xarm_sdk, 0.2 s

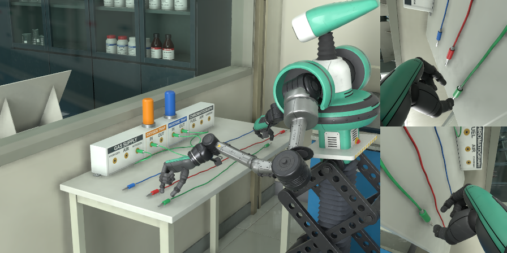R 384 -252 822, -2 -64 -77, 100 -4 1, 16, tips 15 25 124, 15 69 126, 6 44 74, -10 40 66, -21 38 59. L 405 464 820, 4 64 -77, -100 5 -1, 16, tips 15 -25 124, 15 -69 125, 7 -44 74, -10 -40 66, -21 -39 59. Base. Camera -616 1866 1574, 53 -80 -29, -83 -55 0
right.set_servo_cartesian([384.2, -251.6, 821.7, 179.6, 40.0, 87.4])
right.set_gripper_position(145)
right.move_thumb(15.2, 24.8, 124.1)
right.move_index(15.4, 68.6, 125.6)
right.move_middle(6.3, 43.7, 74.2)
right.move_ring(-9.9, 40.4, 66.0)
right.move_little(-21.4, 38.5, 59.2)
left.set_servo_cartesian([404.7, 464.4, 820.4, -179.2, 39.8, -92.1])
left.set_gripper_position(146)
left.move_thumb(14.9, -25.0, 124.5)
left.move_index(15.2, -69.3, 124.9)
left.move_middle(6.6, -43.7, 74.4)
left.move_ring(-9.7, -40.2, 65.6)
left.move_little(-21.0, -38.9, 59.4)
base.move(0.0, 0.0, 0.0)

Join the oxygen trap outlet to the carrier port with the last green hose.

right.set_servo_cartesian([385.0, -252.5, 820.8, 179.9, 40.1, 87.7])
right.set_gripper_position(148)
right.move_thumb(14.7, 24.1, 124.2)
right.move_index(15.3, 68.7, 125.2)
right.move_middle(6.1, 43.9, 74.4)
right.move_ring(-10.0, 40.5, 65.8)
right.move_little(-20.9, 38.5, 59.0)
left.set_servo_cartesian([404.8, 464.4, 820.3, -179.2, 39.8, -92.1])
left.move_thumb(15.2, -24.5, 124.4)
left.move_index(15.2, -68.8, 124.8)
left.move_middle(6.6, -43.7, 74.5)
left.move_ring(-9.8, -40.2, 65.5)
left.move_little(-20.4, -38.9, 58.6)
